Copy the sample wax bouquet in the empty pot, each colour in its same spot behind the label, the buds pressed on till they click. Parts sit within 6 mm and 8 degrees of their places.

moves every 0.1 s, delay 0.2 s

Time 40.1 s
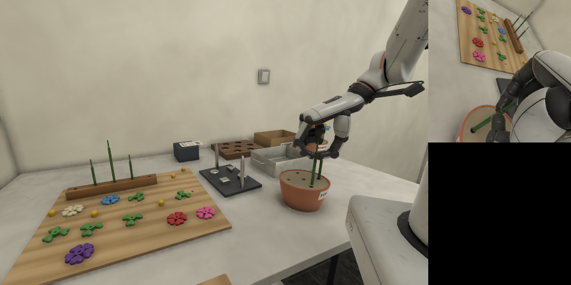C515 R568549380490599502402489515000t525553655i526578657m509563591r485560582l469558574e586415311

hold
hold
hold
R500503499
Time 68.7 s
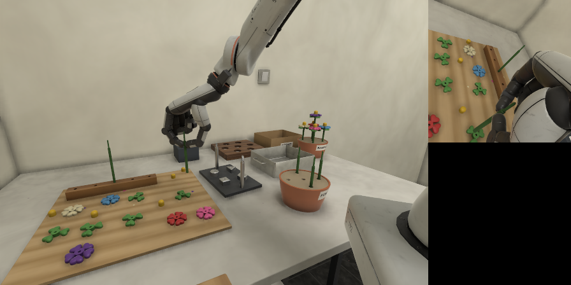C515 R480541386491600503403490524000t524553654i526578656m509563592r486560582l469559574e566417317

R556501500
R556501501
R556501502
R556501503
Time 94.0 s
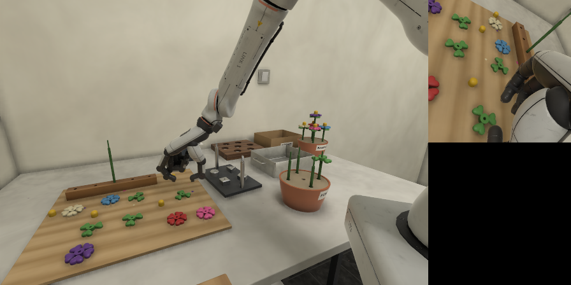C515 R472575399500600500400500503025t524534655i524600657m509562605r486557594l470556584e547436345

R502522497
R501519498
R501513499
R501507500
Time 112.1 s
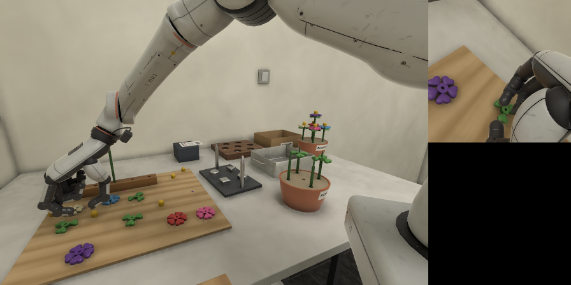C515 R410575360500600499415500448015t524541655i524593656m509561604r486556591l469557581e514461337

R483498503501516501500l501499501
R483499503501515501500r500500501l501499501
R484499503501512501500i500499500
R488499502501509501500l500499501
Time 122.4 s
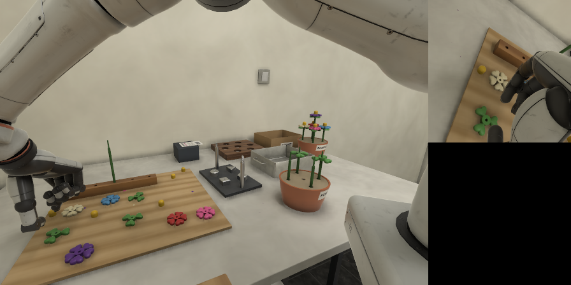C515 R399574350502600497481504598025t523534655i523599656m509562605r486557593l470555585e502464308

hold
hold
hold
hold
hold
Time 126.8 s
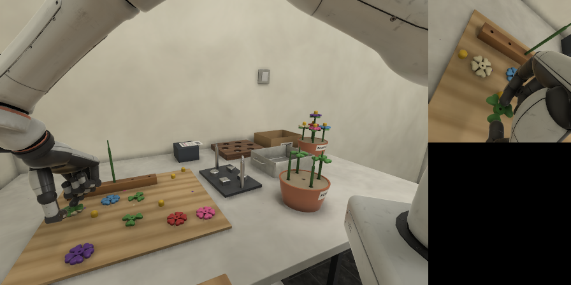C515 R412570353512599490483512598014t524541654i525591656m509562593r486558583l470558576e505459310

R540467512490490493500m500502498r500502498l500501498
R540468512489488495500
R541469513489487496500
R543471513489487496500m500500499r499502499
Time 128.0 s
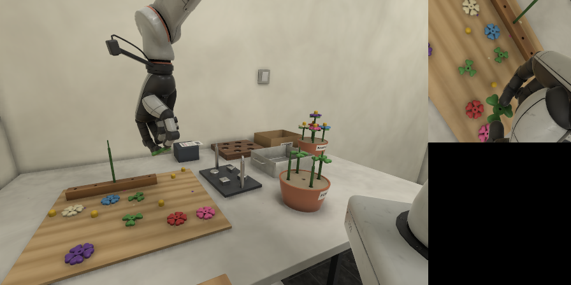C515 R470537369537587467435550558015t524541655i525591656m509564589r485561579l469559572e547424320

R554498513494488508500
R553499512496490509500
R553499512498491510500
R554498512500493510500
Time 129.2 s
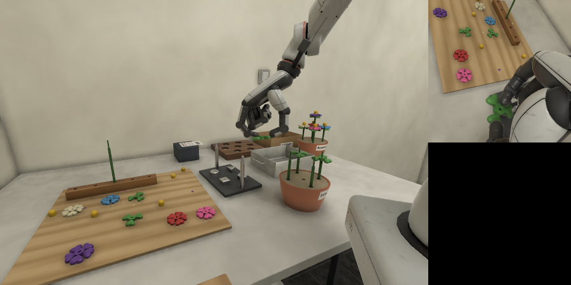C515 R537535388508597479408515535015t524541655i525591656m509564589r485561579l469559572e579415309

R541500507509503501500
R530500505510500501500
R518500502509498500500
R508501500505498499500
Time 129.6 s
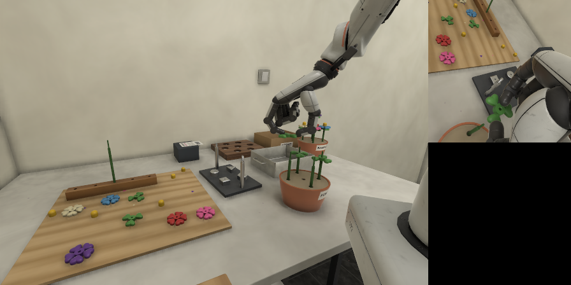C515 R557535393500600493409503542015t524541655i525591656m509564589r485561579l469559572e582414303

hold
hold
R499499500
R499500500
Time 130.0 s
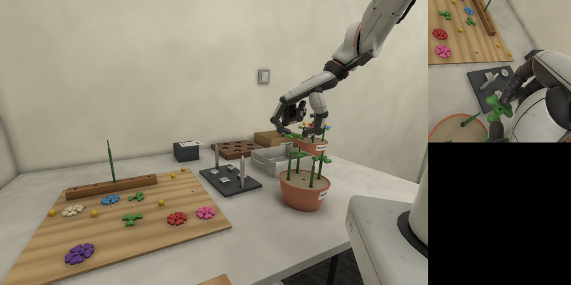C515 R560536394500600500408500540015t524541655i525591656m509564589r485561579l469559572e582414301

R499504498
R498509495500499500500
R496515493500498500500
R496519493500498500500
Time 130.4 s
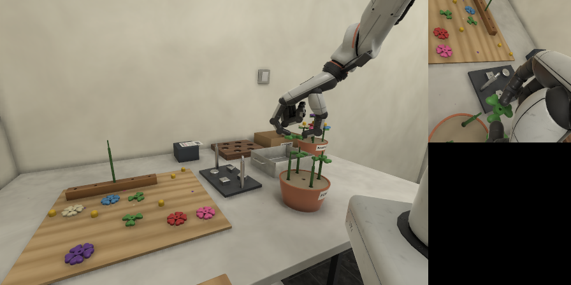C515 R560537394500600500408500540015t524541655i525591656m509564589r485561579l469559572e582414301

R497518495
R499514498
R500511499
R500508500
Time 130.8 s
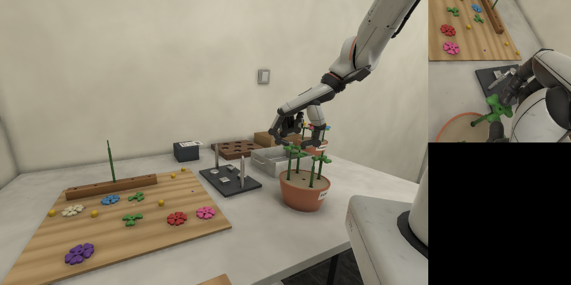C515 R558544391500600500407500538015t524541655i525591656m509564589r485561579l469559572e582414305

hold
hold
hold
Rt501507497
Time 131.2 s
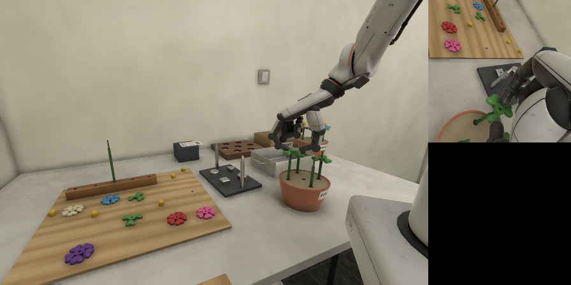C515 R558547391500600500407500538015t524541655i525591656m509564589r485561579l469559572e583414307

hold
R498500499
hold
R499500499
hold
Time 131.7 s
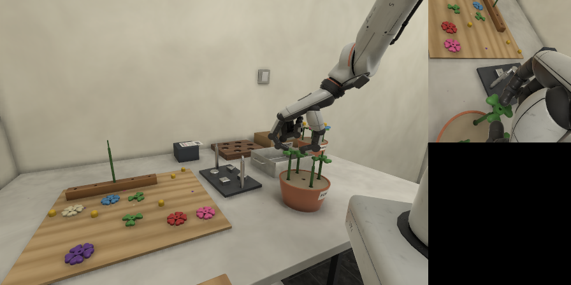C515 R558547391500600500407500538015t524541655i525591656m509564589r485561579l469559572e583414307

hold
R500506500t501508497
R500512499t501509496i501493497
R500514499500499500500t501510496
R500511500t501508497i501494498
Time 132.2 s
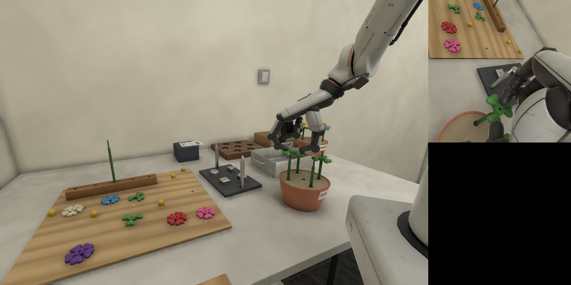C515 R558548391500600500408500538015t524541655i525591656m509564589r485561579l469559572e583415308

R500506500t500503499i500498500
Rt500499500i500501500
R499500499t500498500i500502500
Rt500498500i500502500
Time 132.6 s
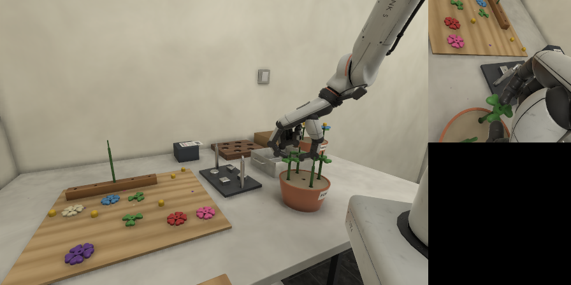C515 R558553391500600500407500537015t524541655i525591656m509564589r485561579l469559572e583415313

Rt500497500i500503500
Rt499495500i499505500m500499505r500498503l501498503
Rm500498510r500499505l500498505
Rm500497511r501496506l501497508
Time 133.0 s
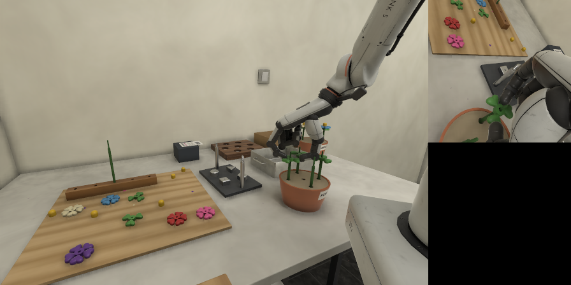C515 R558553391500600500407500537019t524538655i525595656m509564589r485561579l469559572e583415312

Rt500499500m500499510r500498508
Rm500500506r500500505l501500504
Rm500501504r500501505l501500502
Rr500500503l501500502
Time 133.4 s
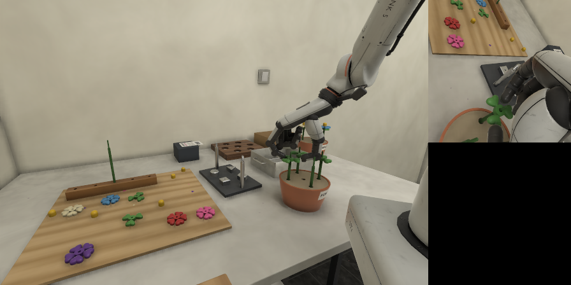C515 R558553391500600500407500537023t523535655i524598656m509561601r486557587l469556580e583415312

Rr500500503l500500502
Rm500500501r500499502l500500502
Rr500499502
Rl501499501
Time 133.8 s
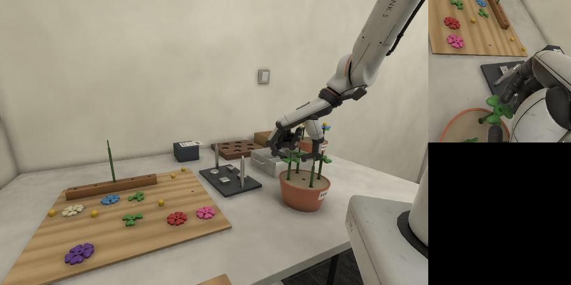C515 R558553391500600500407500537024t524535655i524598656m509562605r486558593l469556583e583415312

R500498500
R500493500
R500486500t500504500i500497500
R497476500500502500500t500502500i500499500
R493470499500504500500t500505499i500496499m500500498r500501498l500500498
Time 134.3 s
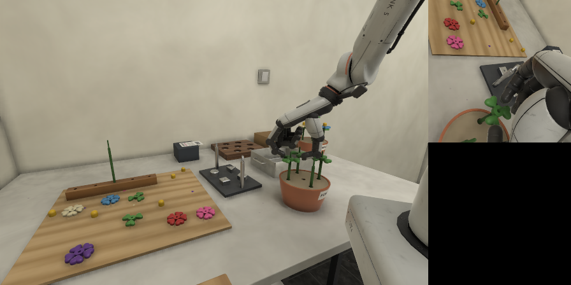C515 R558551391500600500407500537024t524535655i524598656m509562605r486557594l470555584e583415312

R486472499500510500500t500500499i500500501m499500500r500501500l500500501
R481478500500515500500t500502499i500497499m500500499r500500499l500500499
R477480501500517500500t500500501i500499500m500500501r500500501l500500501
R477481501500517500500t500501500i500498499
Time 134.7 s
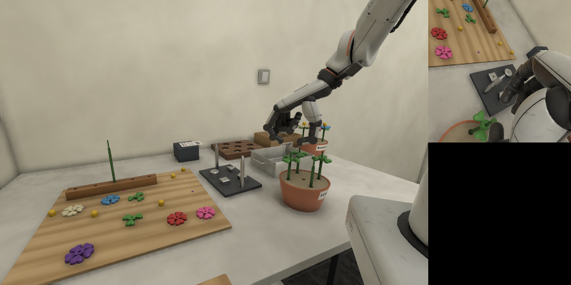C515 R554540391500600500412500548019t524538654i524596656m509562604r486557593l470555584e582414300

R481485500500514501500t501504499i501495499m500500497r500500497l501501498
R485488500501511501500t500501500i500499500m500500501r499500500l501500500
R487490501501509500500t501504499i501496499m500500498r500500498l501500498
R488490500501509500500t500498501i499502501m500500503r500500502l500500502
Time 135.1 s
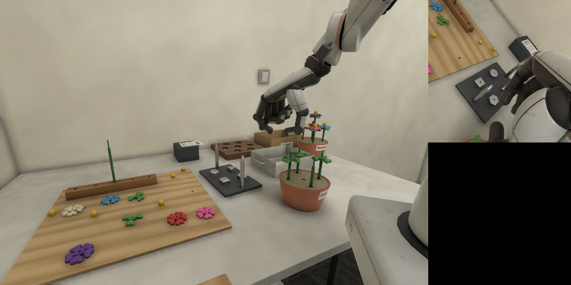C515 R545533391500600499425501567015t524541654i525592655m509562603r486557592l470556583e582414287

R488490500500509501500
R488491499500508501500m500500502l500500502
R488491500500508500500
R488491500500509500500
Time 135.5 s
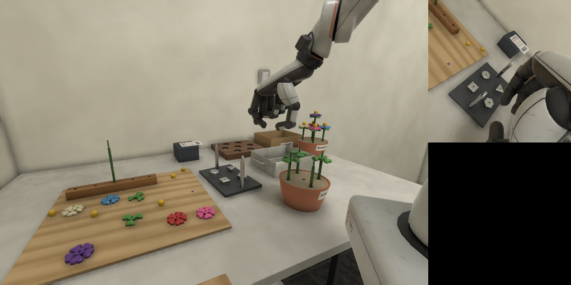C515 R539529391500600500436500576016t524540655i524593656m509561605r486557593l470556584e584415282

R488491500500509500500
R488491501501509500500
R488492501501509500500
R488492500500509500500
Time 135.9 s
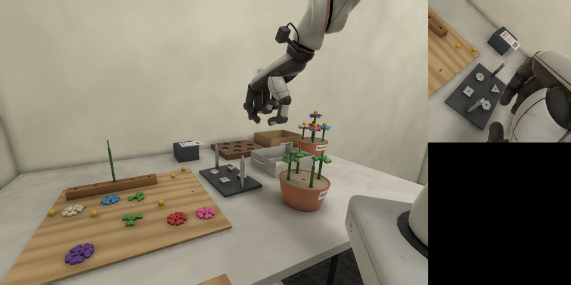C515 R534525391500600499446501584017t524539655i524594656m509562605r486557594l470556585e587416279

R488493500500509500500
R488493500500509500500
R488494500500508500500
R488493501500509500500
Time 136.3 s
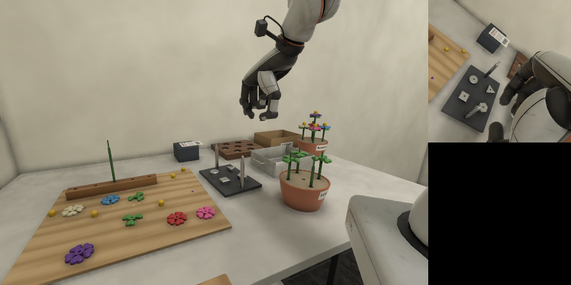C515 R529522391500600500459500591017t524539655i524594656m509562605r486557594l470556585e590416279

R487493501500509500500
R485494500500509500500
R484494500500509500500
R482493501500509500500
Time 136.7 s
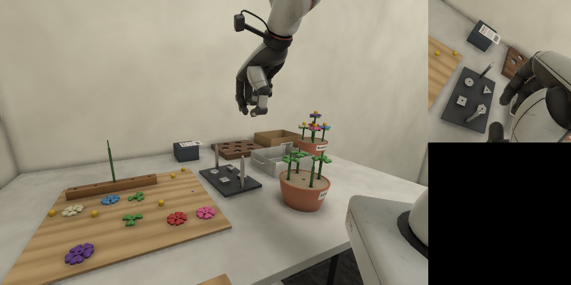C515 R524519391500600500472500596017t524539655i524594656m509562605r486557594l470556585e591416281

R471492501500512500500
R459492501500516500500
R452498501500518500500
R452507501500517500500
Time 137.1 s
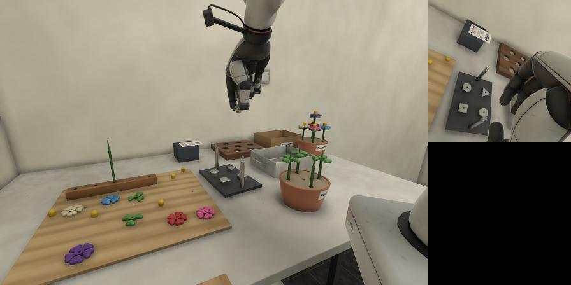C515 R513516391500600500489500599017t524539655i524594656m509562605r486557594l470556585e589415288

R453517501500516500500
R453524501500515500500
R455530501500512501500
R459533501500509501500
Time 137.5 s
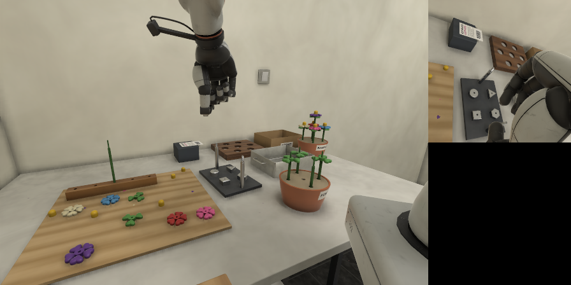C515 R492520391501600500516499599017t524539655i524594656m509562605r486557594l470556585e573414303

R463535501500508501500
R464538501499508501500
R464539501500508501500
R465539501500508501500
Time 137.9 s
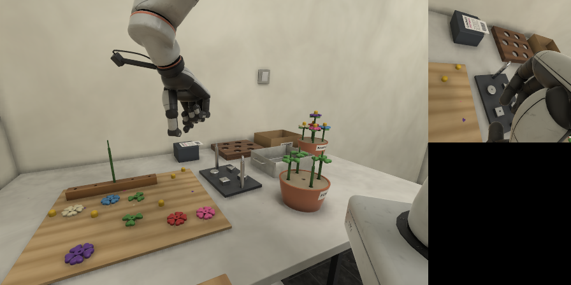C515 R473535391501600500531500595017t524539655i524594656m509562605r486557594l470556585e550421314

R466538500500507501500
R466538501500507501500
R465539501500507501500
R466538501501507501500
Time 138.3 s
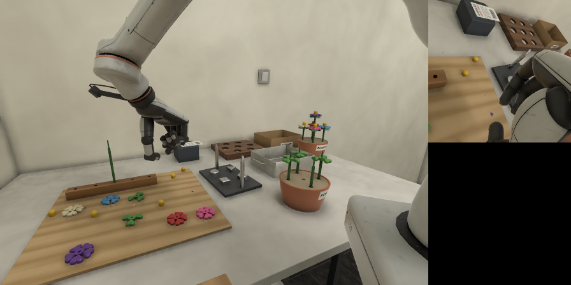C515 R457552391501600500543500590017t524539655i524594656m509562605r486557594l470556585e530434321

R468535500501506502500
R472531501500506502500
R480522501500504501500
R488512501500502501500
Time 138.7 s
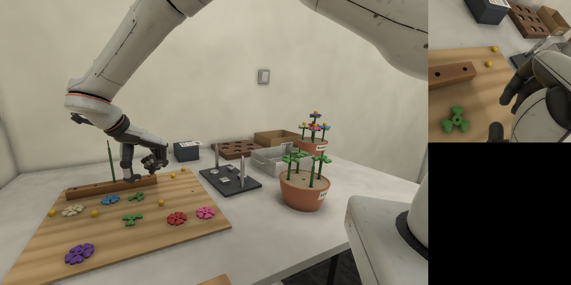C515 R441571391501600500554499584017t524539655i524594656m509562605r486557594l470556585e511457326

R495504500
hold
hold
hold
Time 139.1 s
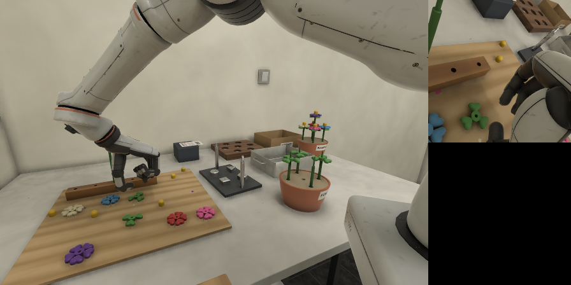C515 R437574391501600500556500583017t524539655i524594656m509562605r486557594l470556585e508463327

hold
hold
R502499500
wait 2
R501499500
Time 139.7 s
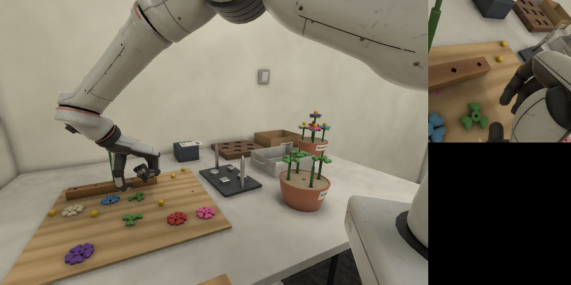C515 R437574391500600500555500583017t524539655i524594656m509562605r486557594l470556585e508462327

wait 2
R501503500
R501508500500501500500
R501515500
R501520500
R501520500500501501500
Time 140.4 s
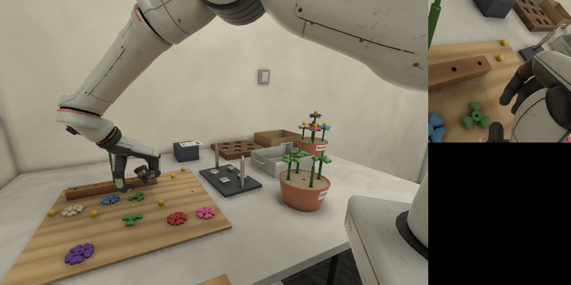C515 R438577391501600500556500583017t524539655i524594656m509562605r486557594l470556585e507465327

R502518500
R501513500
R501509499
hold
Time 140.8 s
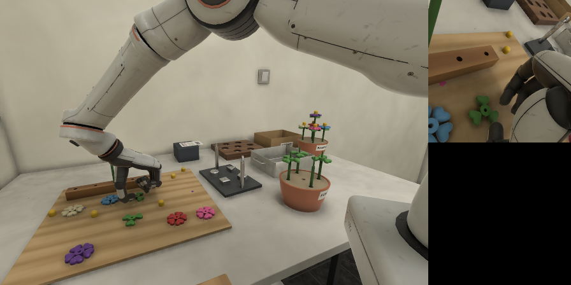C515 R438586391500600500557500582017t524539655i524594656m509562605r486557594l470556585e505469328

R501500500
hold
Rt500505500i500497500
Rt500507500i500495500
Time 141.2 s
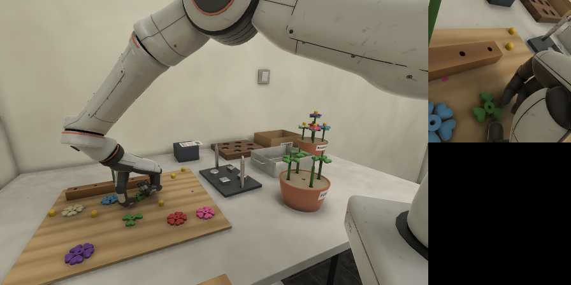C515 R437587391500600500557500582017t524539655i524594656m509562605r486557594l470556585e505470328

hold
Ri500495500
Ri500495500
Ri500495500
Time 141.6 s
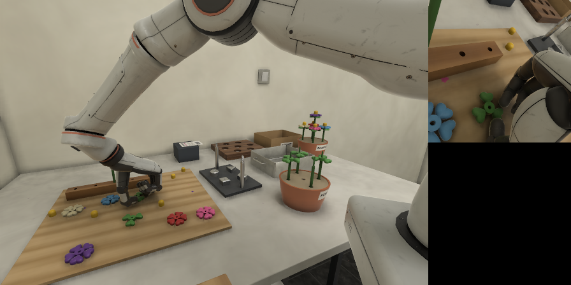C515 R437587391500600500557500582008t524545655i525590657m509561605r486557594l470556585e505470328

Rt500502500i500495500
Rt500503500i500495500
Rt500499500i500499500
Rt501501499i501497498m500500499r500500499l501500499
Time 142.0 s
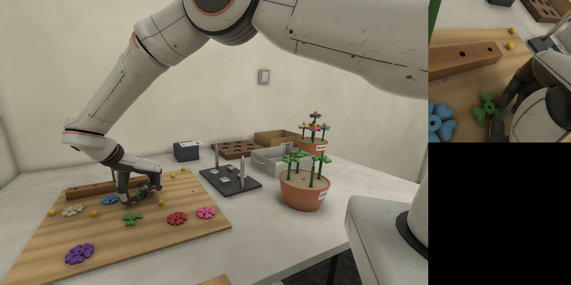C515 R437587391500600500557500582005t524546655i525585657m509561605r486557594l470556585e505470328

Rt501503498i501496497m500500496r500500496l501500496
Rm500499495
Rt500505498i500495498m500500495r500500496l501500496
Rm500500495r500500496l501501496
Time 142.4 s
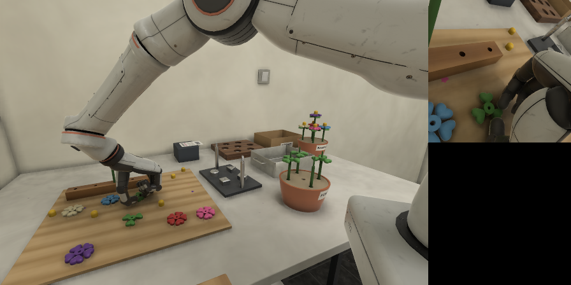C515 R437587391500600500557500582005t525546655i526584657m509561603r486557591l470556582e505470328

Rt500504499i500497499m500500495r500500496
R501498500m500500496r500501496l500501497
R501493500m500501497l500501498
R503485500t500503499m500501499r499502498
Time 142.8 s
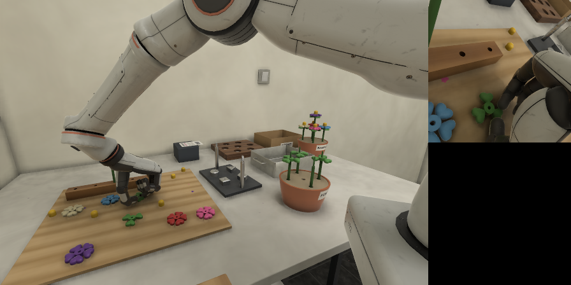C515 R437587391500600500557500582005t524546655i525584657m509561596r486557586l470557578e505470328

R509475499500502500500
R517469499500505500500
R529466498500508500500i501496498
R539467498500510499500t500504498m500501499
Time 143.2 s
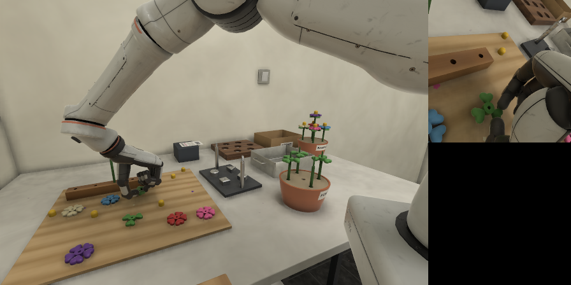C515 R440580391500600500559500581005t524546655i525584657m509562594r486559584l470558576e507465328

R544466498500512499500t500505498i501495498m500501498r500501498l500501499
R545466498500512499500m500501497r500501497l500501498
R544466497499512499500t500506498i501494497m500501497r500501497l500501497
R545466497499513499500i501493497m500501497r500501497
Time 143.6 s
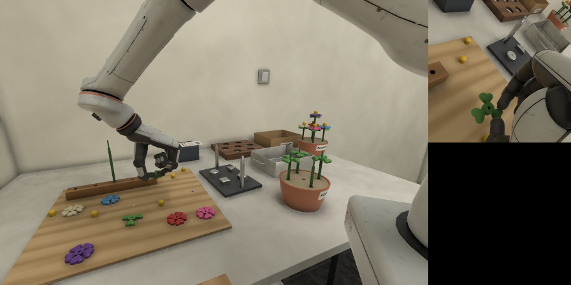C515 R456565391499600501570500571006t524546655i525584657m509563593r486559583l469558575e516450326

R544467497499513498500r500502498
R545467498500513498500
R545468500500514499500m500500499
R545469502499515499500
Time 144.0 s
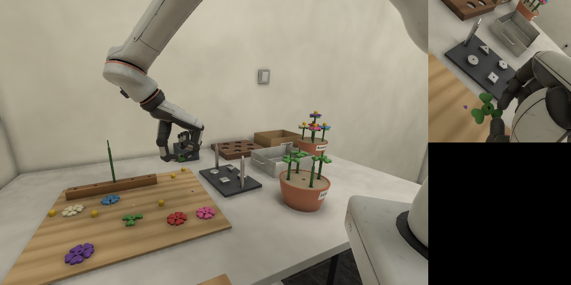C515 R476551390499600500582501557006t524546655i525584657m509564590r486561580l469559573e529436325

R546472505499513498500
R547476507499510498500
R550486504500508498500
R552495498500506498500
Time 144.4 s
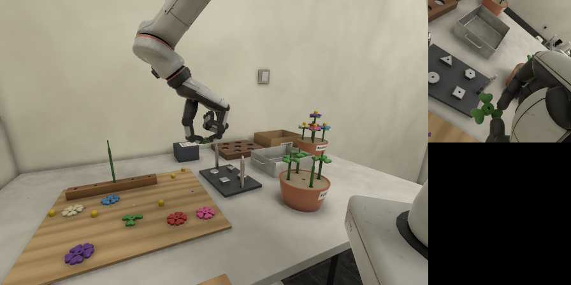C515 R495538392499600500592501540006t524546655i525584657m509564589r486561580l469559573e542427323

R551499490500507499500
R550499484500509499500
R549499480500513498500
R549499479500516498500
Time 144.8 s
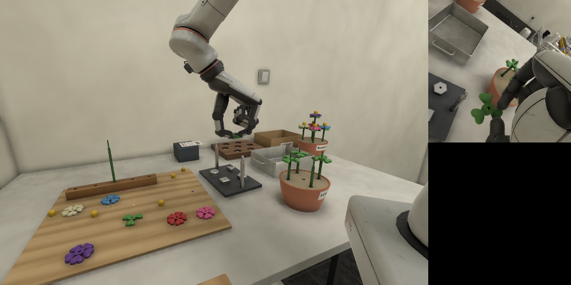C515 R517536391498600500595501530006t524546655i525584657m509564589r486561580l469559573e555421319

R550500479499517499500
R550500478499516499500
R550499477499515498500
R549499477499514498500
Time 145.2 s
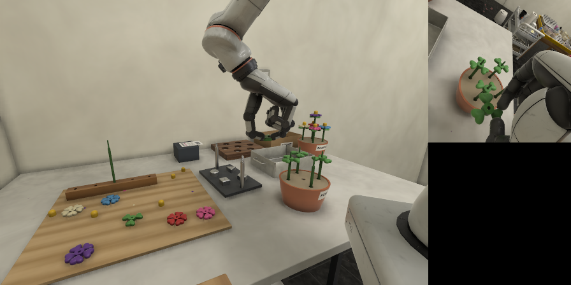C515 R539536382499600500600501507006t524546655i525584657m509564589r486561580l469559573e566417312

R546500478500513499500
R541500480500511499500
R529500486499508498500
R517500491499505498500
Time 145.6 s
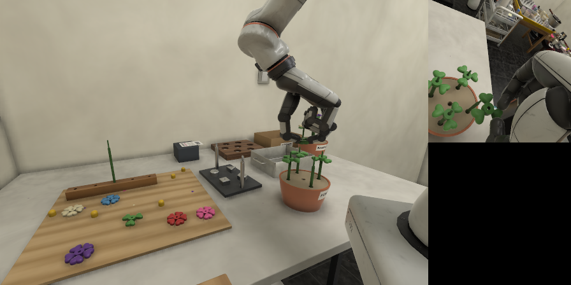C515 R560536373498600501599502487006t524546655i525584657m509564589r486561580l469559573e577414303

R508500496
Ri501495497l500501499
Rt501504498i501496498m500500501
Rt500504498i500497498m500499503r499499502l501499501
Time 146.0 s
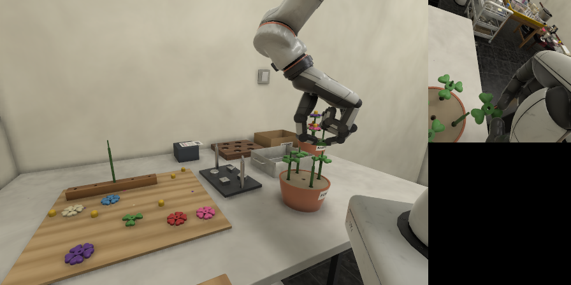C515 R567536369499600500598501481006t524546655i525584657m509564589r486561580l469559573e580414299

Rm500499504r500499503l501498503
Rm500499504r500499503
Rr500499502l501499502
hold
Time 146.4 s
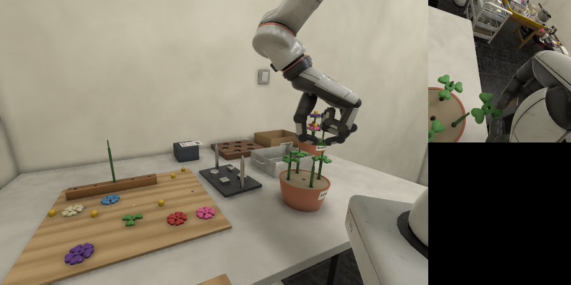C515 R567536370500600500598500481006t524546655i525584657m509563592r486560582l469558574e580414299

hold
R500504502
R501510505
R501516508
R502518508i501496498m500500501r500500501l501500501
